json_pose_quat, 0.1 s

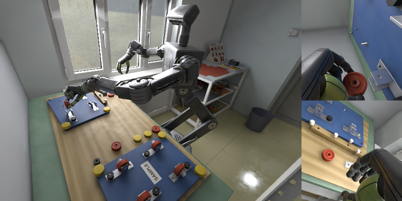R 398 -180 174, -1 1 -100, 94 34 0, 27, tips 15 26 125, 21 67 125, 4 68 125, -12 68 122, -28 70 109. L 701 178 109, 62 44 -64, -58 81 0, 27, tips 16 -18 124, 16 -74 125, 6 -45 63, -10 -43 56, -22 -42 51. Base. Camera 364 882 565, -16 -84 -52, -99 14 8
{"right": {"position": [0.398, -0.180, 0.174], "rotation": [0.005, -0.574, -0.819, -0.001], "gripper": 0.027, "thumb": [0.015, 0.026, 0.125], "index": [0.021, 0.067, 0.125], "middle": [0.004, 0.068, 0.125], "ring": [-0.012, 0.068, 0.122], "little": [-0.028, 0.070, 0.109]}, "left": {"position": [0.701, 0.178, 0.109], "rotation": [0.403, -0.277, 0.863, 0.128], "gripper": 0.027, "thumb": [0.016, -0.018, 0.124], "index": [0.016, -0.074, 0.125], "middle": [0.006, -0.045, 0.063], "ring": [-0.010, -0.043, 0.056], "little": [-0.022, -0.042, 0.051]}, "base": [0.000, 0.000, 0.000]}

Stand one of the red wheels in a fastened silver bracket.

{"right": {"gripper": 0.026, "middle": [0.004, 0.067, 0.125]}, "left": {"position": [0.701, 0.179, 0.105], "gripper": 0.012, "thumb": [0.016, -0.035, 0.121], "index": [0.017, -0.057, 0.121], "little": [-0.022, -0.041, 0.051]}}
